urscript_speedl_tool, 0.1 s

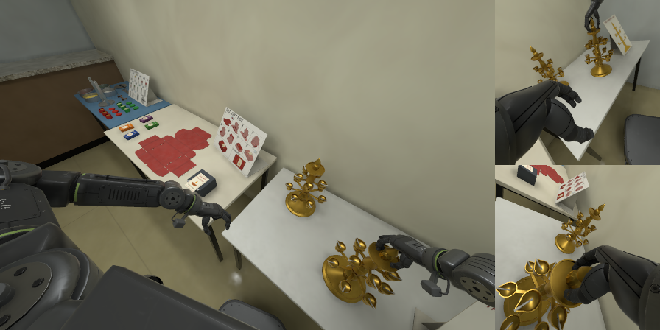R 418 545 150, 1 100 -3, -19 3 98, 34, tips 13 16 105, 20 63 106, 6 62 105, -8 33 55, -18 33 49. L -102 560 239, 13 94 -32, -93 0 -37, 50, tips 13 -8 105, 20 -70 105, 5 -71 105, -8 -34 55, -18 -33 50. Base. Camera 1584, 0 72 70, 100 0 0

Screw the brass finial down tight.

speedl(in_tool([0.000, 0.000, 0.000, -0.01, 0.02, -1.60]), a=5) # right
rq_move(147) # right
set_thumb([0.000, 0.000, 0.000]) # right
set_index([0.000, 0.000, 0.000]) # right
set_middle([0.000, 0.000, 0.000]) # right
set_ring([0.000, 0.000, 0.000]) # right
set_little([0.000, 0.000, 0.000]) # right
speedl(in_tool([0.000, 0.000, 0.000, 0.00, 0.00, 0.00]), a=5) # left
rq_move(97) # left
set_thumb([0.000, 0.000, 0.000]) # left
set_index([0.000, 0.000, 0.000]) # left
set_middle([0.000, 0.000, 0.000]) # left
set_ring([0.000, 0.000, 0.000]) # left
set_little([0.000, 0.000, 0.000]) # left
set_base([0.000, 0.000, 0.00])
